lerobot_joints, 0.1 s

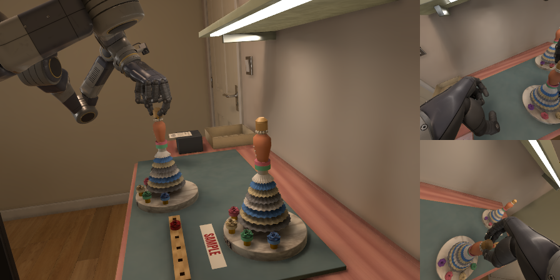R joints 0 109 -93 95 80 -110 128, 422 12 1114, 0 0 -100, 79 -61 0, 17, tips 14 30 124, 23 63 125, 6 61 125, -10 42 56, -22 41 51. L joints 75 58 -56 125 70 -93 38, 408 235 1102, 0 -34 -94, -100 0 0, 22, tips 17 -21 107, 17 -72 108, 6 -44 74, -10 -40 66, -21 -39 60. Torso joints 630. Base. Camera 422 -805 1245, 16 95 -27, 98 -19 -7
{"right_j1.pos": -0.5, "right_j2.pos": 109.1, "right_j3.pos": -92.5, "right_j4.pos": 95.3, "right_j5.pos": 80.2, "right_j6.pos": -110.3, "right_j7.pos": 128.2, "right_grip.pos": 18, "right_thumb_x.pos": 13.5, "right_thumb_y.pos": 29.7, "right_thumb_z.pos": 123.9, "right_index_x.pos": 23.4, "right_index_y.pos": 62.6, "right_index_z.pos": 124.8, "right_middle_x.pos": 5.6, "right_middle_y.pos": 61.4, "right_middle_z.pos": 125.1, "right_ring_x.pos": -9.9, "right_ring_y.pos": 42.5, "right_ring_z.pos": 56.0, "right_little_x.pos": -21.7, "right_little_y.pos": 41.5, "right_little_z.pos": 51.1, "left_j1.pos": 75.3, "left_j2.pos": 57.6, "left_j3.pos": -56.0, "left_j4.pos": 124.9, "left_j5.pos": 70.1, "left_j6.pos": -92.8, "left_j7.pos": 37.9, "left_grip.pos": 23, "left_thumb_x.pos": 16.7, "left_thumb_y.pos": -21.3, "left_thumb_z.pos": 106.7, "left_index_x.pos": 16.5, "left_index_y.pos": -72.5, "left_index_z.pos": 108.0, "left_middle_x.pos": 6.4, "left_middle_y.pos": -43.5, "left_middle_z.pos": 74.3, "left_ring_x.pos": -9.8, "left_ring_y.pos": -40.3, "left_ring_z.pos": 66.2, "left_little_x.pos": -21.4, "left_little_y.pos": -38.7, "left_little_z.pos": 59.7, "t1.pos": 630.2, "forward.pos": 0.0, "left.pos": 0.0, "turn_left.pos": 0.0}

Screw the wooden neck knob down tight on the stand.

{"right_j1.pos": 0.4, "right_j2.pos": 109.3, "right_j3.pos": -92.0, "right_j4.pos": 96.6, "right_j5.pos": 79.4, "right_j6.pos": -109.1, "right_j7.pos": 125.9, "right_grip.pos": 21, "right_thumb_x.pos": 13.5, "right_thumb_y.pos": 27.7, "right_thumb_z.pos": 123.9, "right_index_x.pos": 23.4, "right_index_y.pos": 64.6, "right_index_z.pos": 124.8, "right_middle_x.pos": 5.6, "right_middle_y.pos": 63.4, "right_middle_z.pos": 125.1, "right_ring_x.pos": -9.9, "right_ring_y.pos": 41.1, "right_ring_z.pos": 56.1, "right_little_x.pos": -21.3, "right_little_y.pos": 41.5, "right_little_z.pos": 51.0, "left_j1.pos": 75.3, "left_j2.pos": 57.6, "left_j3.pos": -56.0, "left_j4.pos": 124.9, "left_j5.pos": 70.1, "left_j6.pos": -92.8, "left_j7.pos": 37.9, "left_grip.pos": 23, "left_thumb_x.pos": 16.3, "left_thumb_y.pos": -21.5, "left_thumb_z.pos": 106.7, "left_index_x.pos": 16.5, "left_index_y.pos": -72.8, "left_index_z.pos": 108.1, "left_middle_x.pos": 6.4, "left_middle_y.pos": -43.5, "left_middle_z.pos": 74.4, "left_ring_x.pos": -9.9, "left_ring_y.pos": -40.4, "left_ring_z.pos": 66.2, "left_little_x.pos": -21.2, "left_little_y.pos": -38.7, "left_little_z.pos": 59.7, "t1.pos": 630.2, "forward.pos": 0.0, "left.pos": 0.0, "turn_left.pos": 0.0}
